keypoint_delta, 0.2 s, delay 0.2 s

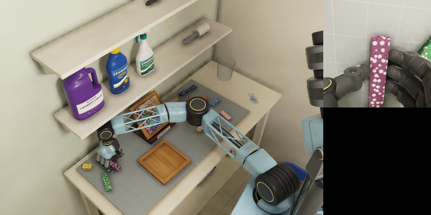R -306 1459 1034, 0 100 0, -64 0 -77, 25, tips 0 -23 174, 30 26 177, 0 26 177, -30 26 177. Base. Camera 1494, -2 71 70, 100 3 0

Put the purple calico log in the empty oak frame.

R501500501490500489510500513t500510497i500492499m500493499r500493499 B500500500
